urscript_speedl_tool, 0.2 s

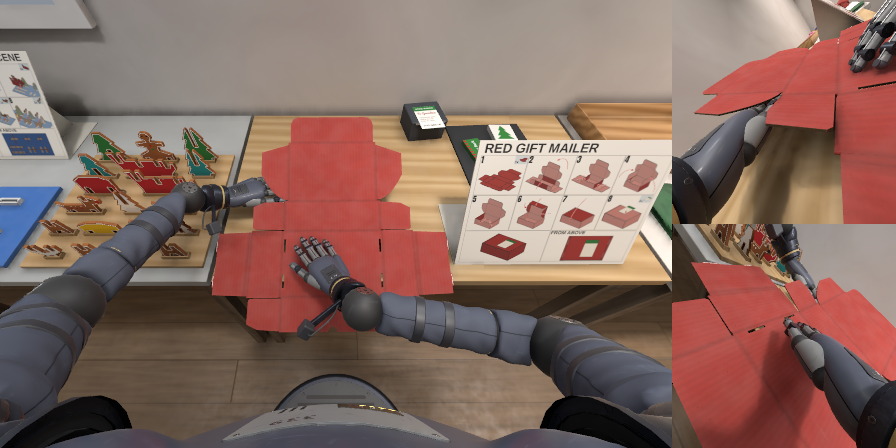R -42 658 280, -12 97 21, -50 -24 84, 31, tips 56 104 74, 27 143 97, 3 156 99, -18 146 96, -40 123 85. L -181 645 496, 37 91 19, -80 42 -44, 28, tips 55 -104 75, 27 -141 101, 5 -153 102, -17 -145 97, -40 -121 88. Base. Head 0 56. Camera 1448, 0 82 57, 100 0 0

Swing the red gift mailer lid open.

speedl(in_tool([-0.001, -0.022, 0.108, 0.00, 0.00, 0.00]), a=5) # right
rq_move(176) # right
set_thumb([0.000, 0.000, 0.000]) # right
set_index([0.000, 0.000, 0.000]) # right
set_middle([0.000, 0.000, 0.000]) # right
set_ring([0.000, 0.000, 0.000]) # right
set_little([0.000, 0.000, 0.000]) # right
speedl(in_tool([0.019, -0.012, -0.028, 0.13, 0.16, 0.00]), a=5) # left
rq_move(181) # left
set_thumb([0.000, 0.000, 0.000]) # left
set_index([0.000, -0.003, -0.006]) # left
set_middle([0.000, 0.000, 0.000]) # left
set_ring([0.000, 0.000, 0.000]) # left
set_little([0.000, 0.000, 0.000]) # left
set_base([0.000, 0.000, 0.00])
set_head([0.00, 0.00])
